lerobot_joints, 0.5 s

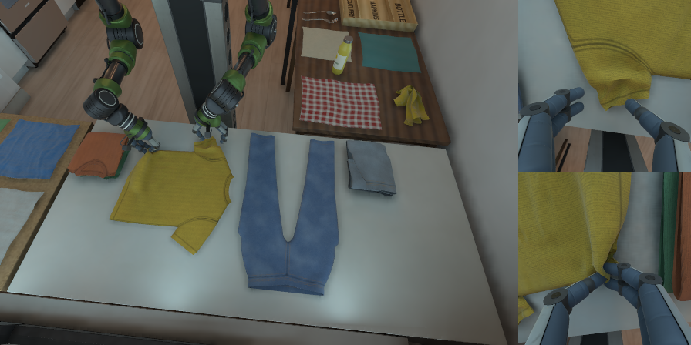R joints -8 -20 116 39 -87 104, 333 -114 29, -1 0 -100, -8 -100 0, 0, tips 0 -6 141, 12 6 144, -12 6 144. L joints -12 -32 126 38 -81 106, 258 113 42, 0 0 -100, 10 -100 0, 58, tips 0 38 145, 12 -37 147, -12 -37 147. Torso joints 657. Base. Camera 826 329 838, -48 -2 -88, -11 99 3
{"right_j1.pos": -8.3, "right_j2.pos": -20.1, "right_j3.pos": 116.1, "right_j4.pos": 38.9, "right_j5.pos": -86.7, "right_j6.pos": 104.0, "right_grip.pos": 0, "right_thumb_x.pos": 0.0, "right_thumb_y.pos": -5.6, "right_thumb_z.pos": 140.9, "right_index_x.pos": 11.5, "right_index_y.pos": 6.3, "right_index_z.pos": 143.8, "right_middle_x.pos": -11.5, "right_middle_y.pos": 5.7, "right_middle_z.pos": 143.6, "left_j1.pos": -12.4, "left_j2.pos": -32.4, "left_j3.pos": 126.0, "left_j4.pos": 38.2, "left_j5.pos": -81.3, "left_j6.pos": 106.3, "left_grip.pos": 46, "left_thumb_x.pos": 0.0, "left_thumb_y.pos": 38.0, "left_thumb_z.pos": 145.4, "left_index_x.pos": 11.5, "left_index_y.pos": -36.7, "left_index_z.pos": 146.6, "left_middle_x.pos": -11.5, "left_middle_y.pos": -37.0, "left_middle_z.pos": 146.6, "t1.pos": 657.2, "forward.pos": 0.0, "left.pos": 0.0, "turn_left.pos": 0.0}

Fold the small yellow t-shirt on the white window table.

{"right_j1.pos": -8.4, "right_j2.pos": -20.1, "right_j3.pos": 116.1, "right_j4.pos": 38.9, "right_j5.pos": -86.7, "right_j6.pos": 104.0, "right_grip.pos": 0, "right_thumb_x.pos": 0.0, "right_thumb_y.pos": 14.3, "right_thumb_z.pos": 128.6, "right_index_x.pos": 11.5, "right_index_y.pos": -11.4, "right_index_z.pos": 134.8, "right_middle_x.pos": -11.5, "right_middle_y.pos": -11.0, "right_middle_z.pos": 135.2, "left_j1.pos": -13.0, "left_j2.pos": -32.4, "left_j3.pos": 126.6, "left_j4.pos": 38.0, "left_j5.pos": -81.4, "left_j6.pos": 107.2, "left_grip.pos": 46, "left_thumb_x.pos": 0.0, "left_thumb_y.pos": 37.9, "left_thumb_z.pos": 145.5, "left_index_x.pos": 11.5, "left_index_y.pos": -36.8, "left_index_z.pos": 146.5, "left_middle_x.pos": -11.5, "left_middle_y.pos": -37.3, "left_middle_z.pos": 146.5, "t1.pos": 657.2, "forward.pos": 0.0, "left.pos": 0.0, "turn_left.pos": 0.0}
